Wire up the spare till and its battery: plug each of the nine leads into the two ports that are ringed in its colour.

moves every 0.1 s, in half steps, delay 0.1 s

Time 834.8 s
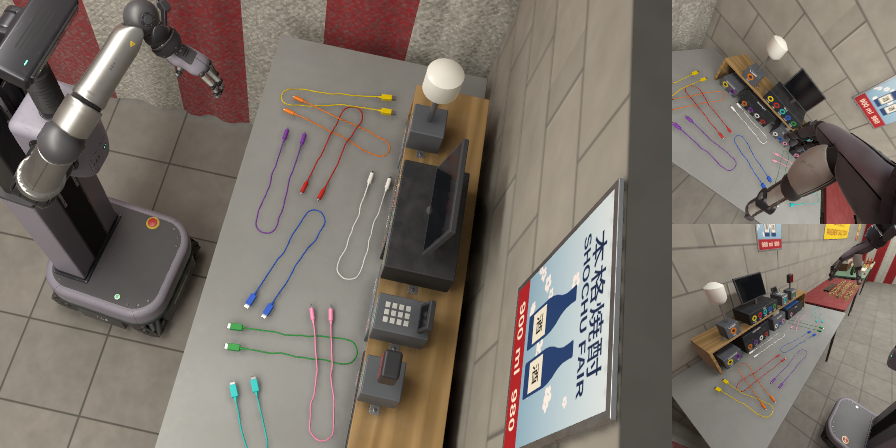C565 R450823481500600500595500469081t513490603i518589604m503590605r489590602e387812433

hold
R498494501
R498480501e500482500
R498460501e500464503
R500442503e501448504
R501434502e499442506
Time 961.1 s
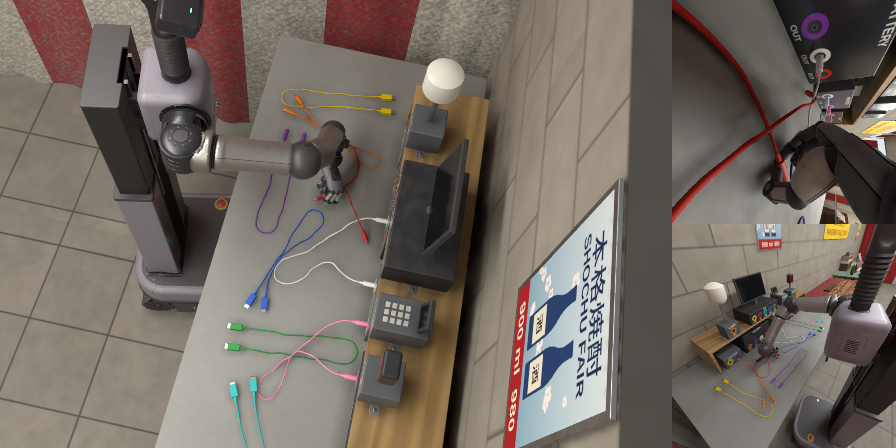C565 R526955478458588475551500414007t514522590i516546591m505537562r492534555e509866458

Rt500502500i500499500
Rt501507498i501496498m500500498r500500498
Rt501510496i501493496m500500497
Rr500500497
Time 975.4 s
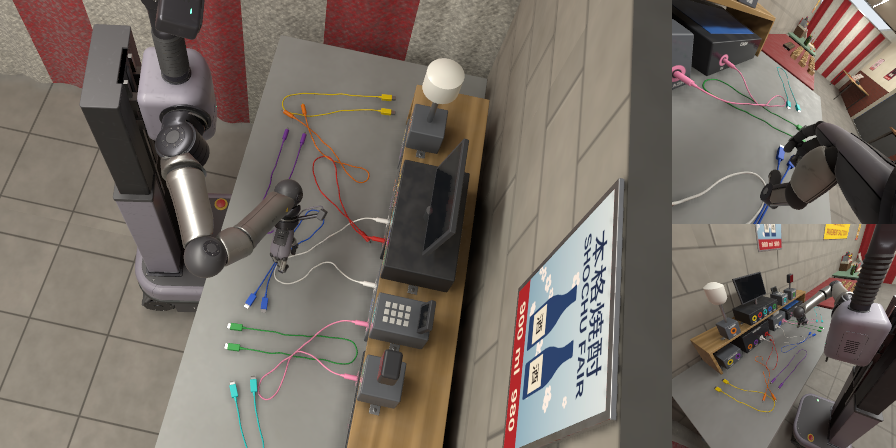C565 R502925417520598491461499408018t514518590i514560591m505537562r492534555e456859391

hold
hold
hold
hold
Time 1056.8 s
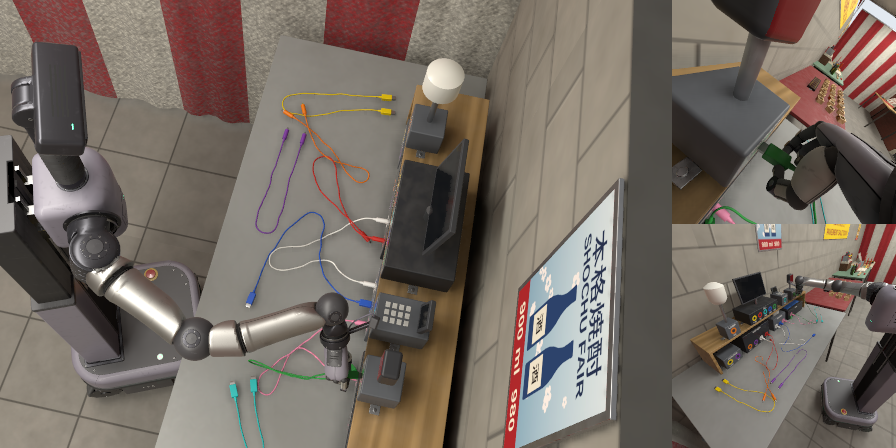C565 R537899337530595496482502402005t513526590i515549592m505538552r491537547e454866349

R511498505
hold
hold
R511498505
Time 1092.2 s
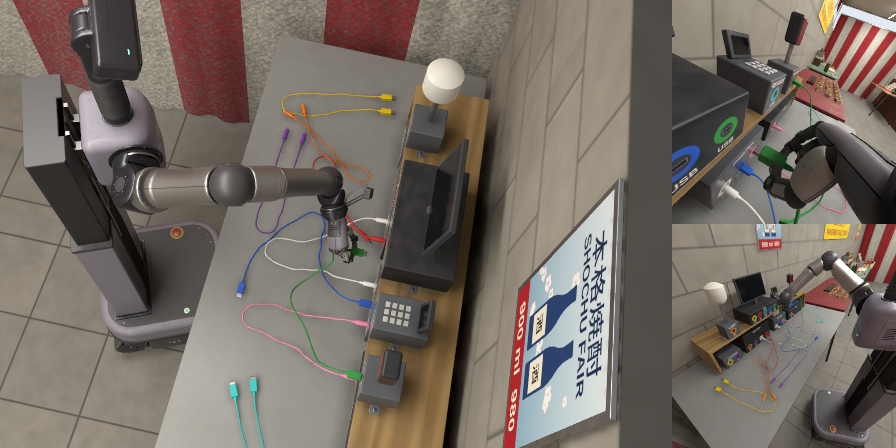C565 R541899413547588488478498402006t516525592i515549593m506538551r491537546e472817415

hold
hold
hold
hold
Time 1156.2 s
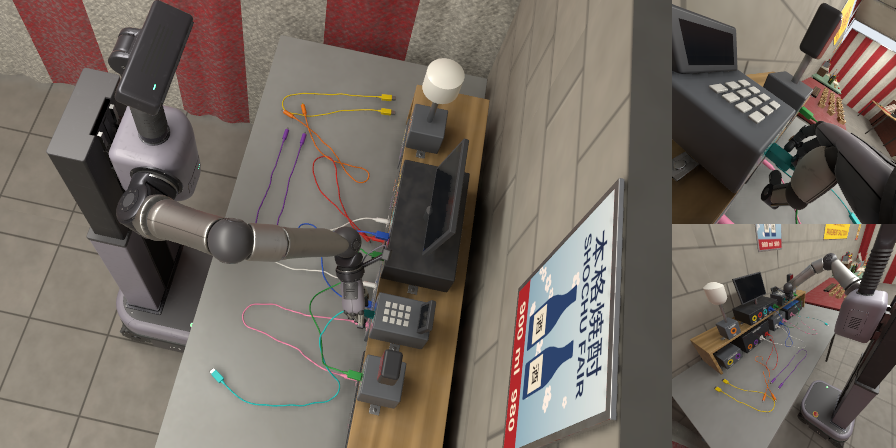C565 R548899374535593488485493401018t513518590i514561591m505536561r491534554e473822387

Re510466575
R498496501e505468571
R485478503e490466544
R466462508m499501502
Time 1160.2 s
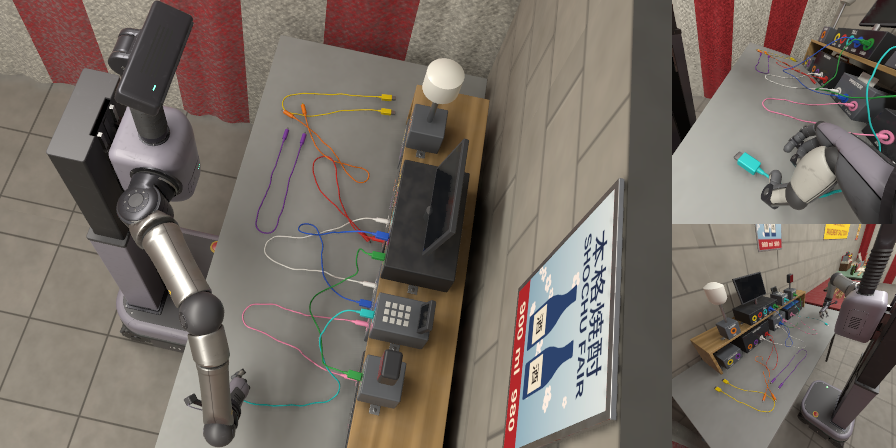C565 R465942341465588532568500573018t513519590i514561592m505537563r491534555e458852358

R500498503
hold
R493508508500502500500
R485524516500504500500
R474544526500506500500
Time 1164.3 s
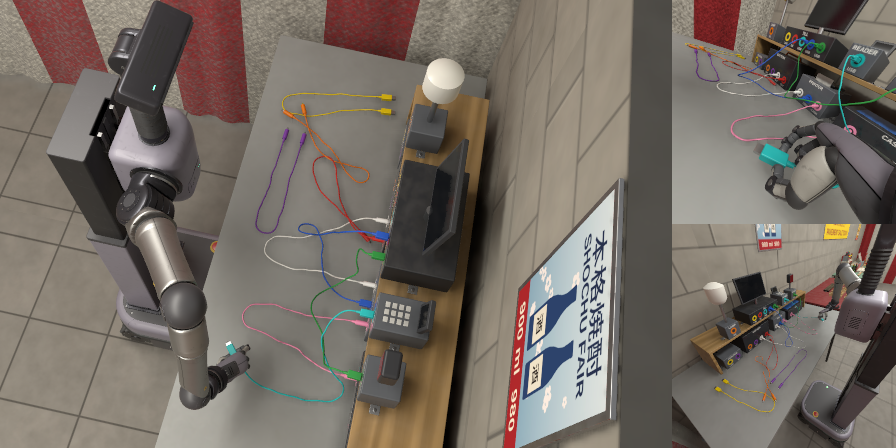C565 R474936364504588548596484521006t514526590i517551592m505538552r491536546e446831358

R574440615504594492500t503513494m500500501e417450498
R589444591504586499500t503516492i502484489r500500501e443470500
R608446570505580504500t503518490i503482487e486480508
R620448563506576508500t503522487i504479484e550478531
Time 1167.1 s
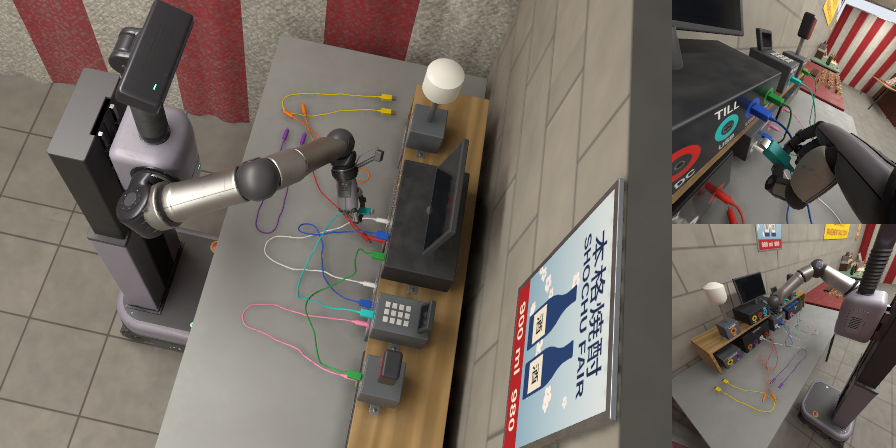C565 R547899440544589492477503403005t515526590i516549591m505538551r491537546e484825422

hold
R509498499504500522500t502513494i503488493
R520496497506500542500
R529496496510502557500
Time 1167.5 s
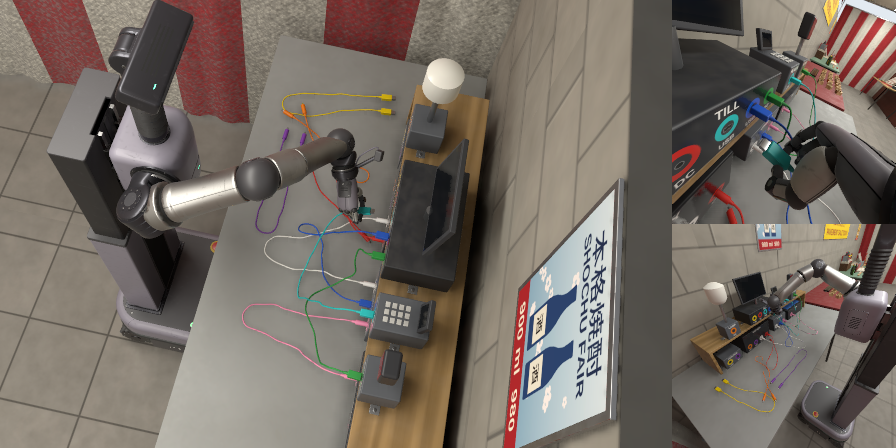C565 R547899440543590492477502403006t514525591i515549591m505538552r491537547e485826422

R529496496508500559500
R520498497507500544500t502515493i503486492r500499500
Rt503518491i504484490
Rt502514494i503488493
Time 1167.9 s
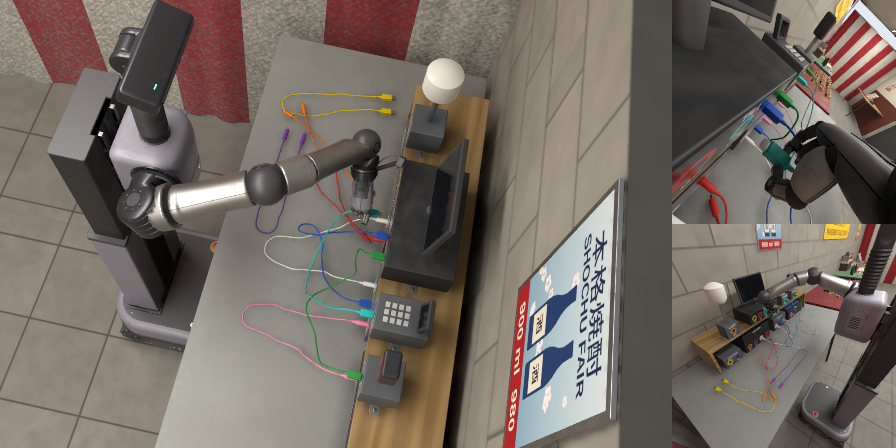C565 R551899439515599497476500403006t514525590i515549591m505538552r491537547e489836425

hold
R497498500
hold
R500498500
R513498498498498497500
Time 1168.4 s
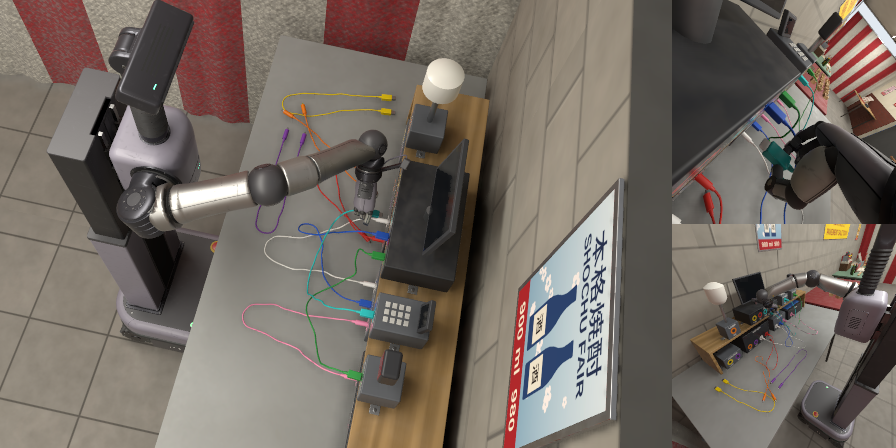C565 R551899439510599498477500403006t515525591i515549591m505538552r491536547e489838426

R528498494496494495500
R535498494
R535498494498496497500
R528498497
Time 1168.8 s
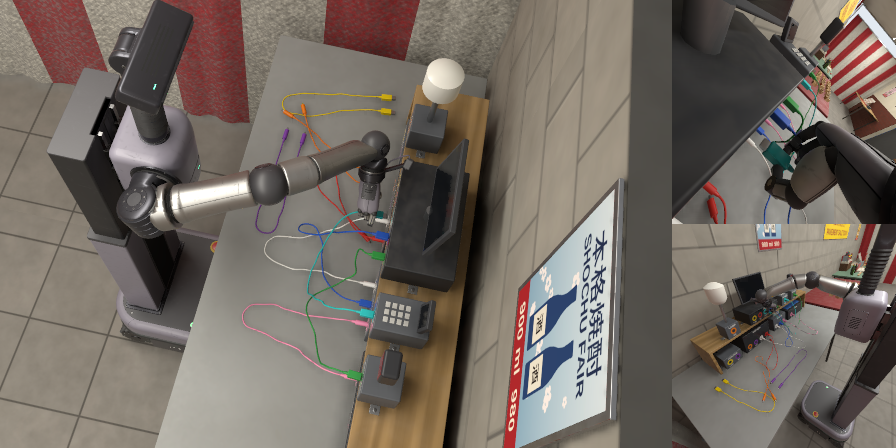C565 R554899438512599497478499402006t515525591i515549591m505538552r491536547e489840427

R519498499
R510498500
R506498501499500498500t502515492i503487492
Rt503518490i504484490m500500501
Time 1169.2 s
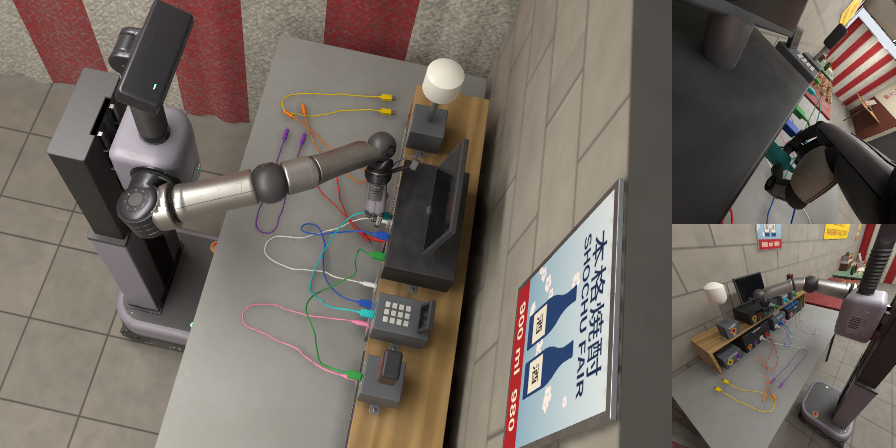C565 R558899437512599496479499402006t515526591i515549591m505538552r491536547e490844431

Rt503521488i504482488
Rt504523486i505480485
Rt504525484i506478483
Rt504527481i506476480
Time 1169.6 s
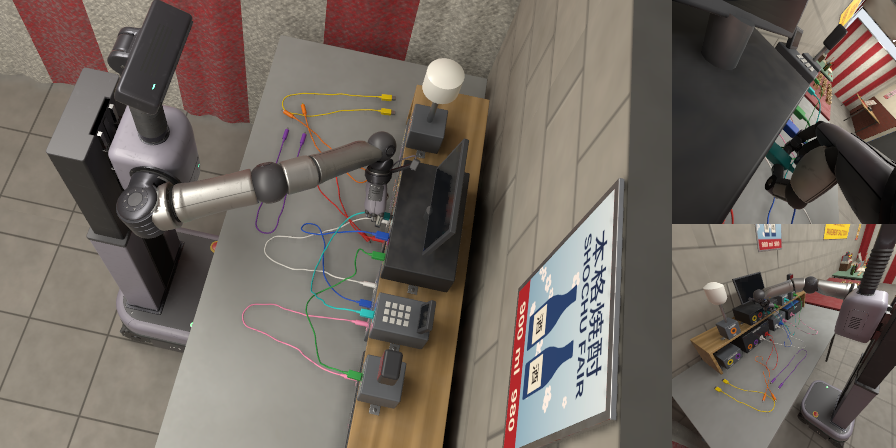C565 R558899437513599496479499402005t515526590i515549591m505538553r491536547e490845431

hold
hold
R504498502
R505496504
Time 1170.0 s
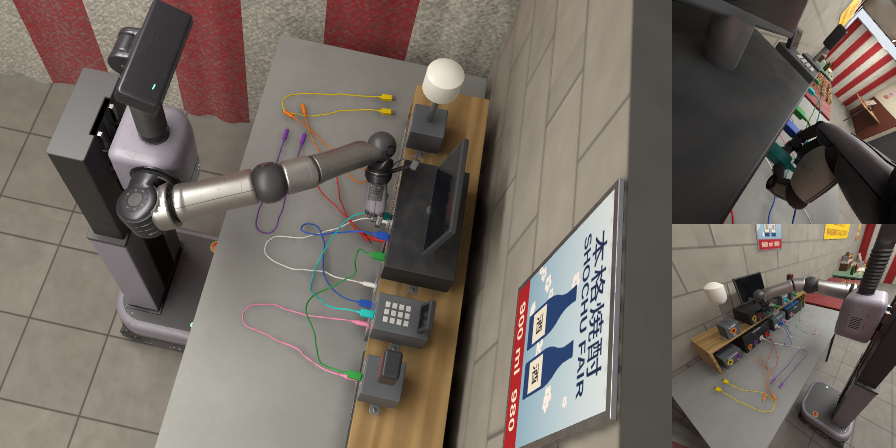C565 R558899437513599496479499402004t514527590i515550591m505538553r491536547e490845431

R507496502509500499500
R507496502515500497500
R507496502515500497500
R507498502
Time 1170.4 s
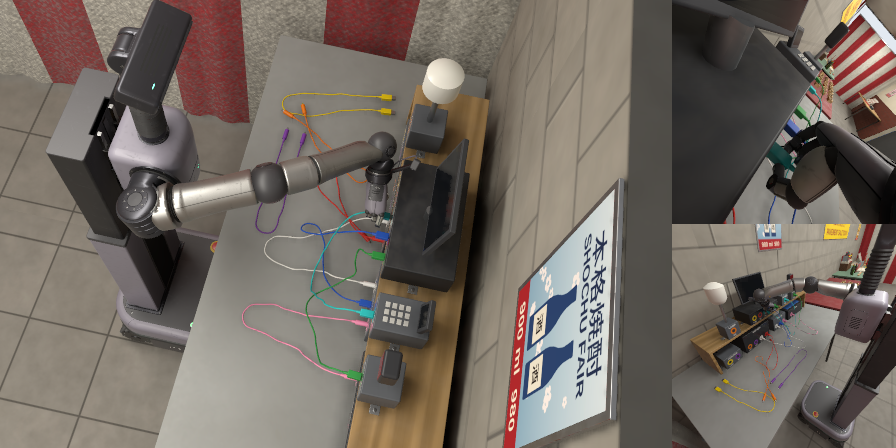C565 R558899438513599499479502402004t514528590i515550591m505538553r491536547e490845430

R507500502496498501500
R507500502484498502500
R508500504476498505500
R507498502475500503500
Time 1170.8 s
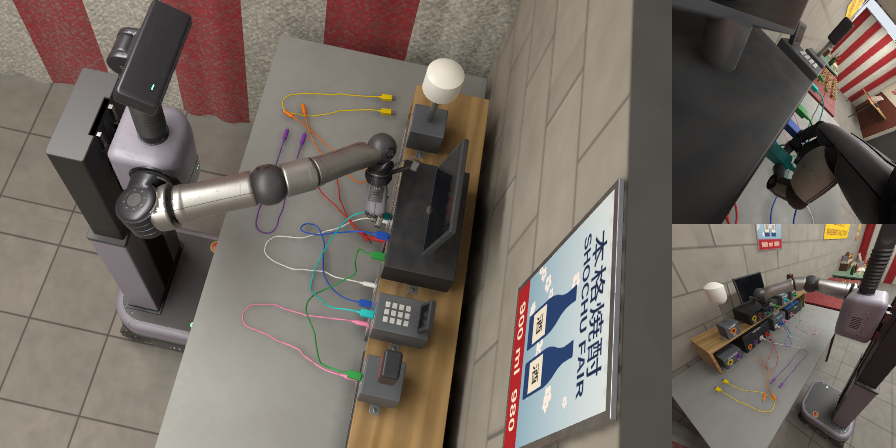C565 R558899438513599500479503402004t514528590i515550591m505538553r491536547e490844430

R505498504481500504500
R504498502490500500500
R506500501504498499500
R504498499513498498500
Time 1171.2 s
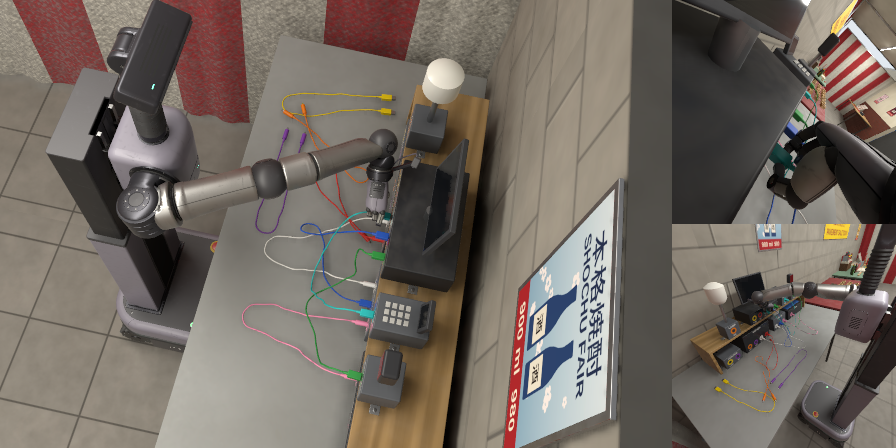C565 R559899438511599489479492403004t514528590i515550591m505538553r491536547e490851437

R504498499513498498500
R504498502
R504498502504500499500
hold
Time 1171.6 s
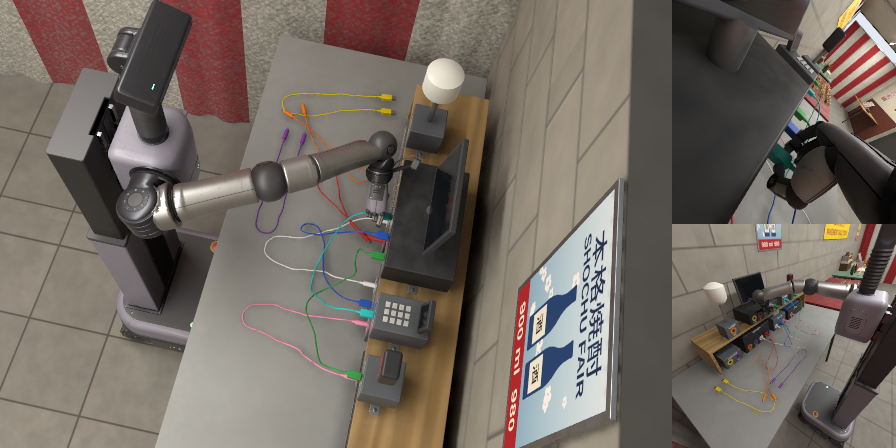C565 R559899438512599495479497402004t514528590i515550591m505538553r491536547e490847433

hold
R507498502
R507500502502500499500
R508500501508500497500
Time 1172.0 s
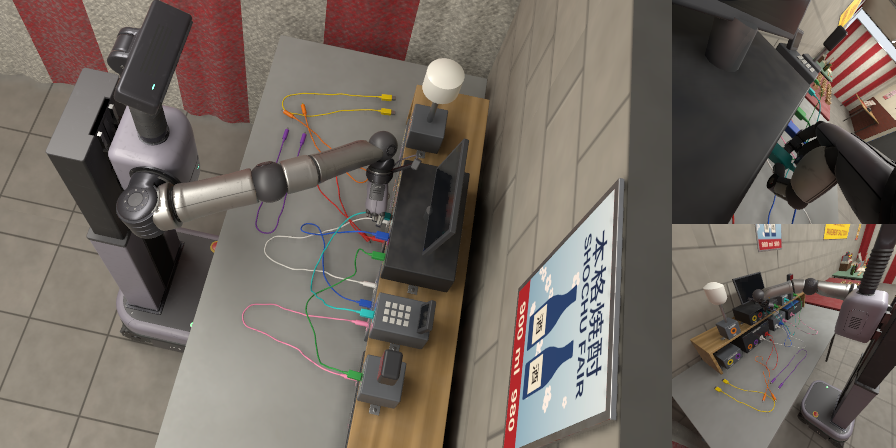C565 R559899438512599496479498402004t514528590i515550591m505538553r491536547e490847433

R508500501516498495500
hold
R508498501
R510498503496500501500
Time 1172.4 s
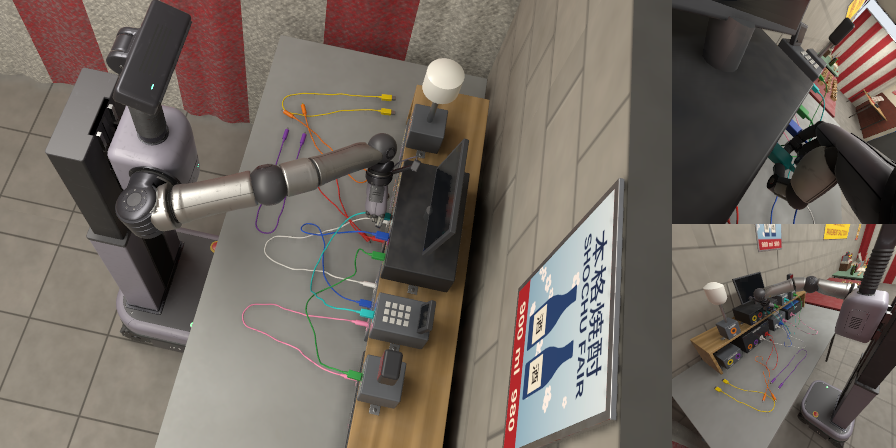C565 R559899438514599502479505402004t514528590i515550591m505538553r491536547e490845430

R510498503485500503500
R510498503478500504500
R509498506477498502500e497564550
R508500504482498503500e495558538
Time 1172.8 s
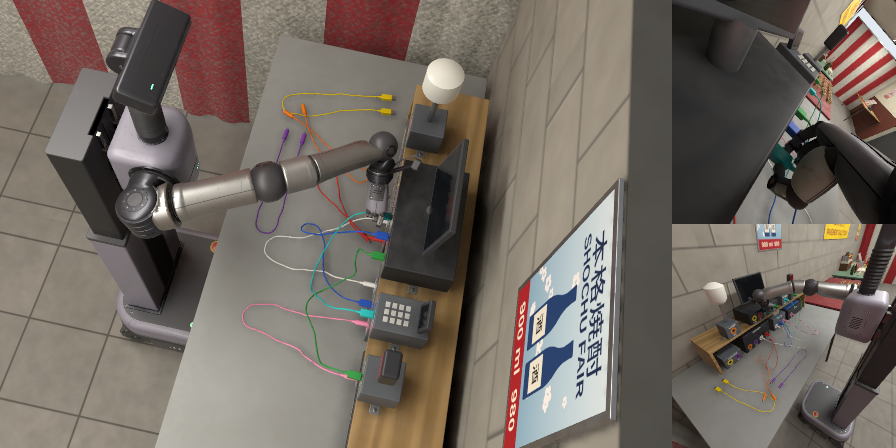C565 R559899438512599495479497402004t514528590i515550591m505538553r491536547e490848433

R506502501t506524482
R506502498500500500500
R506502498510500497500
R508498497513500498500
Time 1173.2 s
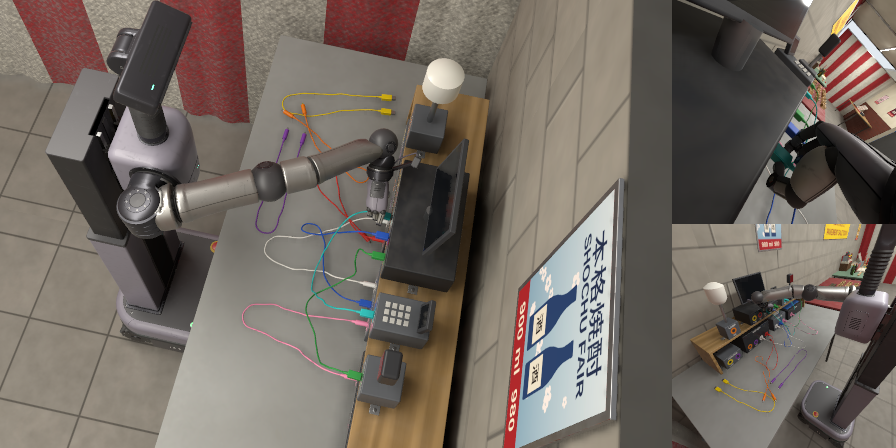C565 R559899438511599490479493402003t515529589i515551591m505538553r491536547e490854436

hold
R507498500506500498500
R507498500
hold
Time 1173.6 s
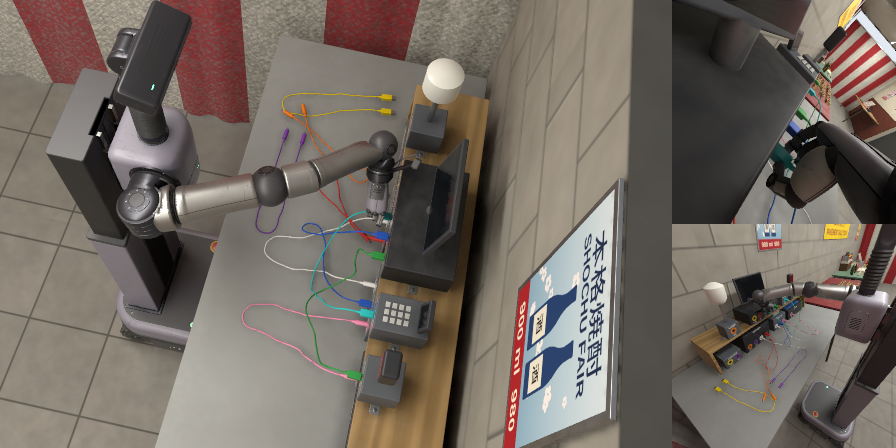C565 R559899438512599495479498402003t515529589i515551591m505538553r491536547e491851432

hold
R514498499
R518496501
R518496501
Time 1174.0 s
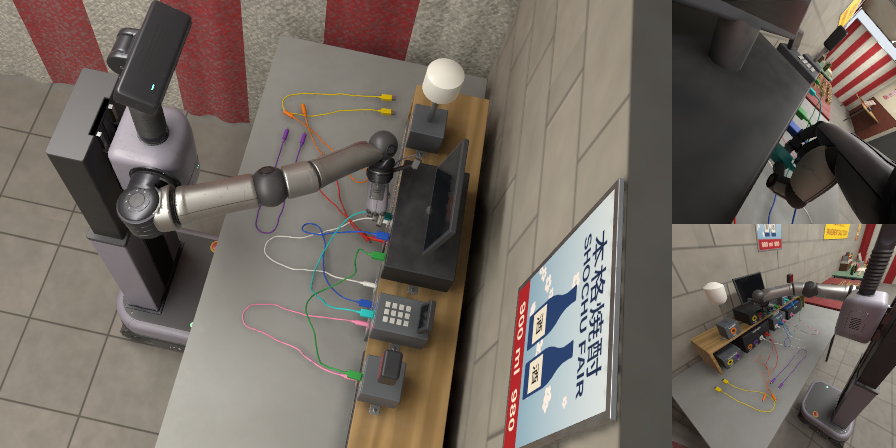C565 R559899438512599496479498402003t515529589i515551591m505538553r491536547e491852433

hold
hold
hold
hold
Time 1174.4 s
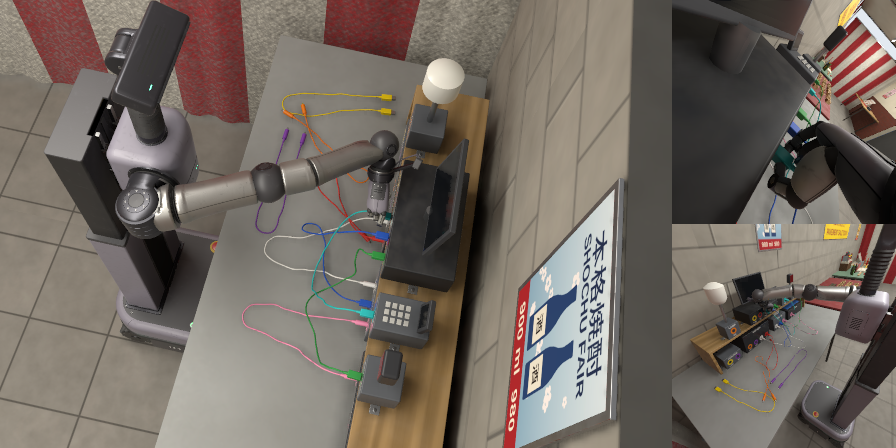C565 R560899438513599496478498402003t514529589i515551591m505538553r491536547e490854436

hold
R516500498
R516500495502498499500
R518500497509498499500
R517496500515498497500
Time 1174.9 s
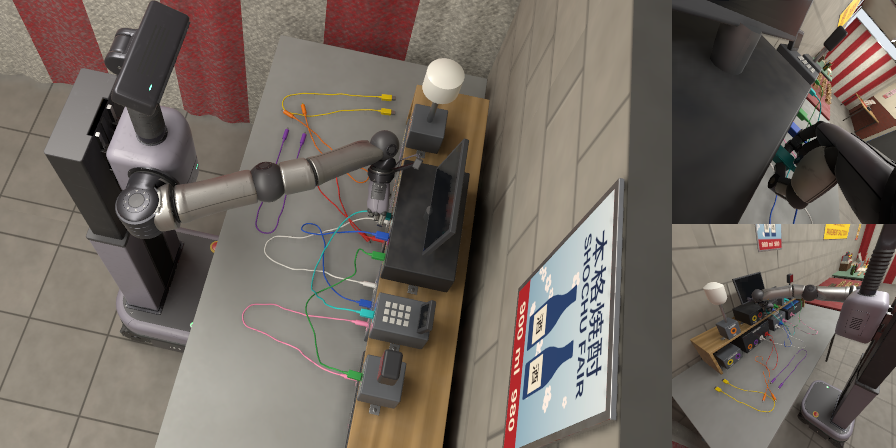C565 R560899438513599496478498402003t513529589i515551591m505538553r491536547e490855436

R516496501515498497500
R516496501t506524482
R516498498497498500500
R516500498487498502500
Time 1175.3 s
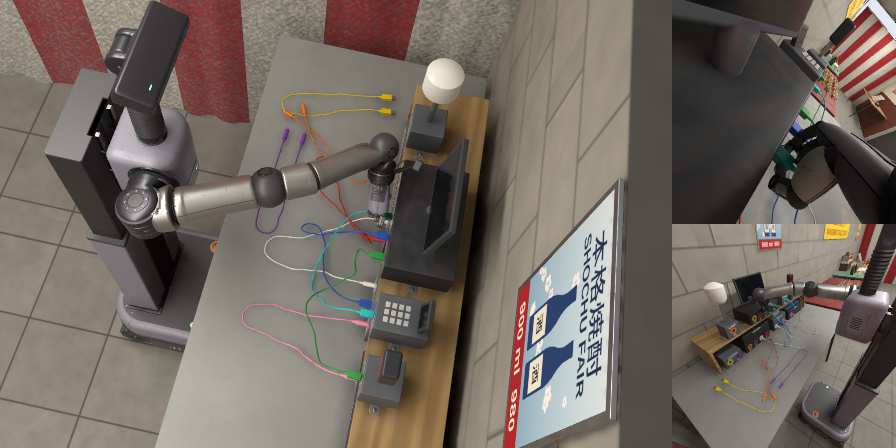C565 R560899438514599502479505402003t513529590i515551591m505538553r491536547e491851431

R514500502482496503500
R509502499482498503500
R505502496e492522530
R504502495491500501500e496512515
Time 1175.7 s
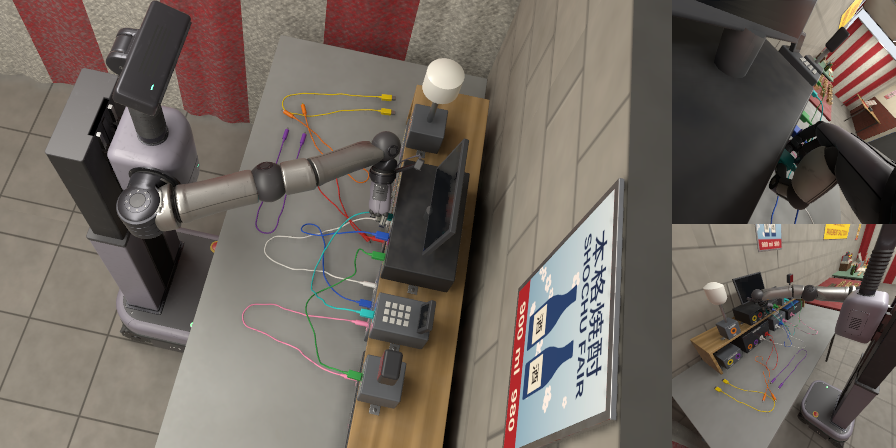C565 R561899438513599495479498402003t512529589i515552591m505538553r491536547e490855437

hold
R504502495496500501500e500504503
R505500496500500500500
R507498500507500500500
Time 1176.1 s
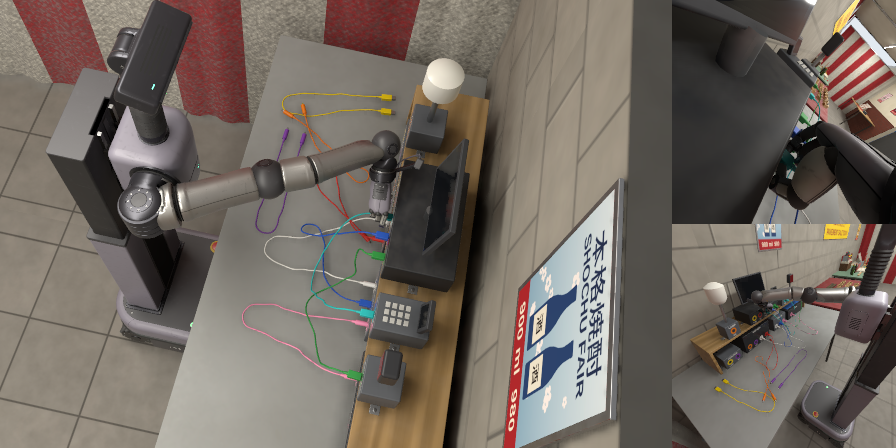C565 R561899437512599491479494402003t512529589i515551591m505538553r491536547e489857439

R508498501512500499500e508488477
Re508492477
Re509500481
hold
